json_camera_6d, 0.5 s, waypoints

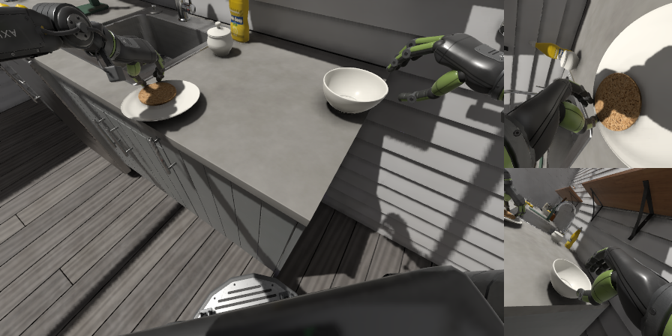R 295 -172 405, -31 1 95, -38 -92 -12, 46, tips 15 17 124, 21 77 125, 4 78 125, -12 78 122, -27 80 109. L -289 -252 578, -23 25 94, -73 60 -33, 27, tips 14 -27 124, 23 -68 125, 7 -69 125, -10 -41 63, -22 -39 57. Camera 343, 0 -60 -80
{"right": {"position": [0.295, -0.172, 0.405], "rotation": [-0.870, 0.400, -0.287, -0.383, -0.916, -0.116], "gripper": 0.046, "thumb": [0.015, 0.017, 0.124], "index": [0.021, 0.077, 0.125], "middle": [0.004, 0.078, 0.125], "ring": [-0.012, 0.078, 0.122], "little": [-0.027, 0.080, 0.109]}, "left": {"position": [-0.289, -0.252, 0.578], "rotation": [0.644, 0.764, -0.044, -0.730, 0.597, -0.333], "gripper": 0.027, "thumb": [0.014, -0.027, 0.124], "index": [0.023, -0.068, 0.125], "middle": [0.007, -0.069, 0.125], "ring": [-0.010, -0.041, 0.063], "little": [-0.022, -0.039, 0.057]}}

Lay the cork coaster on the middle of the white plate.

{"right": {"position": [0.295, -0.173, 0.405], "rotation": [-0.870, 0.401, -0.286, -0.384, -0.916, -0.117], "gripper": 0.046, "thumb": [0.014, 0.016, 0.124], "index": [0.021, 0.078, 0.125], "middle": [0.004, 0.077, 0.125], "ring": [-0.012, 0.078, 0.122], "little": [-0.027, 0.080, 0.109]}, "left": {"position": [-0.290, -0.259, 0.570], "rotation": [0.643, 0.764, -0.045, -0.730, 0.595, -0.335], "gripper": 0.064, "thumb": [0.015, -0.003, 0.125], "index": [0.024, -0.091, 0.126], "middle": [0.007, -0.091, 0.125], "ring": [-0.010, -0.041, 0.065], "little": [-0.021, -0.039, 0.059]}}
